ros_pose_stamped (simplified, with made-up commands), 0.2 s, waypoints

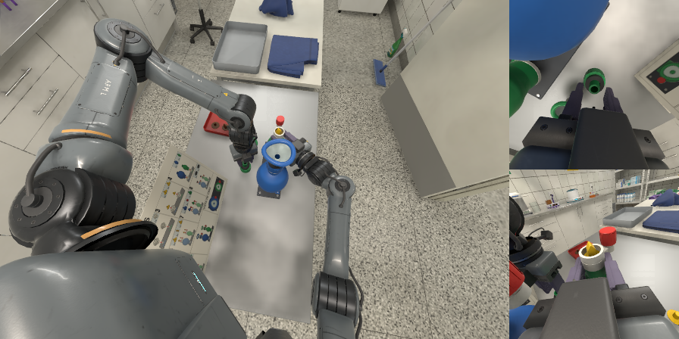R 516 273 923, 6 99 -14, 100 -6 0, 38. L 381 319 816, 0 0 -100, -94 33 0, 40. Base. Head 49 67. Camera 198 44 1509, 25 29 -92, 76 -65 0
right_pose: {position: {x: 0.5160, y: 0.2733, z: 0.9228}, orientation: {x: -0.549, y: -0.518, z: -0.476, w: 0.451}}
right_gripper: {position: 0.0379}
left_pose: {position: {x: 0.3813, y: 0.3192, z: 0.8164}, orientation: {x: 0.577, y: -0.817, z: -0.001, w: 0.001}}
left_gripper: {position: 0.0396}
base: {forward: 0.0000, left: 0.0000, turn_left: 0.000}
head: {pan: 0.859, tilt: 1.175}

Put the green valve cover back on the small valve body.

right_pose: {position: {x: 0.5161, y: 0.2731, z: 0.9227}, orientation: {x: -0.549, y: -0.518, z: -0.477, w: 0.450}}
right_gripper: {position: 0.0000}
left_pose: {position: {x: 0.3807, y: 0.3185, z: 0.8004}, orientation: {x: 0.577, y: -0.817, z: -0.001, w: 0.001}}
head: {pan: 0.857, tilt: 1.175}
